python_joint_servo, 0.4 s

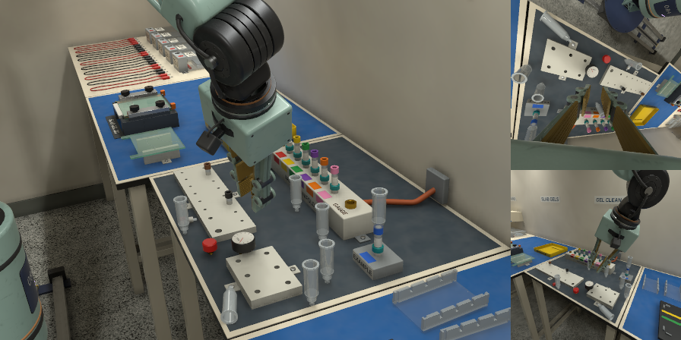R joints 48 29 104 28 64 -79, 576 -389 146, 16 45 -88, -29 87 39, 30. Torso joints 21. Base. Camera 307 -1204 600, 29 85 -44, 93 -35 -7
arm.servo_j([0.833, 0.515, 1.812, 0.486, 1.119, -1.380])
arm.gripper.move(0.030)
torso.move(0.021)
base.move(0.000, 0.000, 0.000)

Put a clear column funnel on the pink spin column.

arm.servo_j([0.980, 0.607, 1.732, 0.512, 1.255, -2.013])
